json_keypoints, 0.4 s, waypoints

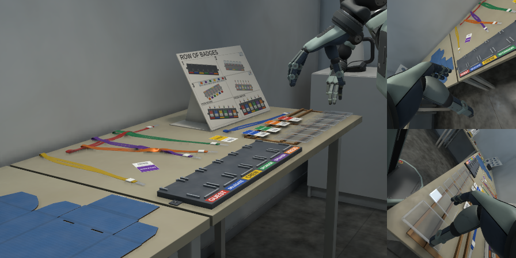R 217 -431 68, 0 0 -100, 35 94 0, 81, tips 13 -11 103, 20 89 104, 5 90 105, -9 34 59. L 327 456 271, 0 0 -100, -100 0 0, 81, tips 13 10 103, 18 -89 104, 3 -90 105, -11 -90 102. Base. Camera 370 1518 427, 20 -95 -24, -98 -20 -2
{"right": {"points": [217.8, -431.4, 187.7, 199.4, -478.0, 67.6, 234.9, -383.8, 67.8], "thumb": [12.6, -10.5, 103.2], "index": [19.7, 88.9, 104.3], "middle": [5.4, 89.6, 105.3], "ring": [-8.6, 34.2, 58.8]}, "left": {"points": [327.5, 456.3, 390.9, 277.0, 456.2, 271.0, 377.6, 456.3, 270.8], "thumb": [12.6, 10.3, 103.3], "index": [17.7, -89.0, 104.3], "middle": [3.3, -89.5, 105.3], "ring": [-10.6, -90.1, 102.1]}, "base": [0.0, 0.0, 0.000]}

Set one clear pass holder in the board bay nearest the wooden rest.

{"right": {"points": [216.6, -433.9, 177.8, 198.7, -478.5, 57.7, 233.1, -388.4, 57.9], "thumb": [12.6, -5.6, 104.2], "index": [19.7, 80.9, 105.3], "middle": [5.4, 84.6, 105.3], "ring": [-8.3, 33.9, 55.8]}, "left": {"points": [327.4, 456.6, 390.9, 276.9, 456.3, 271.0, 377.5, 456.3, 270.8]}, "base": [-0.2, -0.1, 0.000]}
